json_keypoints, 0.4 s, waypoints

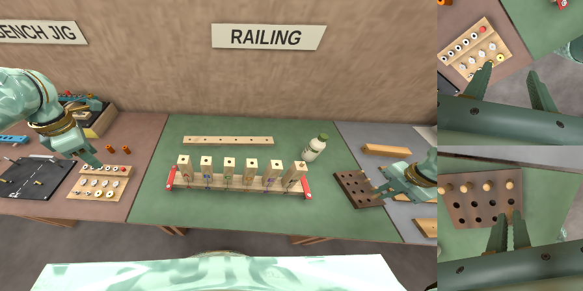R 307 -568 905, 0 0 -100, -97 -25 0, 10. L 378 352 1055, -1 1 -100, -78 -63 1, 53. Base. Head -1 52. Camera 125 -2 1418, 62 -1 -78, -2 -100 0
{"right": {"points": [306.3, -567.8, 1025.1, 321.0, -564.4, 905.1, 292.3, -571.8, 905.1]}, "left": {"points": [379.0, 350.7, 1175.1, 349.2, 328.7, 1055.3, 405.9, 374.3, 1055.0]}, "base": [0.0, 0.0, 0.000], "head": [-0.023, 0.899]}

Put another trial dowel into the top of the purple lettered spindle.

{"right": {"points": [328.5, -459.8, 1113.6, 338.2, -457.3, 993.6, 318.8, -462.4, 993.6]}, "left": {"points": [379.1, 350.9, 1175.1, 349.1, 328.7, 1055.3, 406.2, 374.5, 1054.9]}, "base": [-0.1, 0.1, 0.000]}
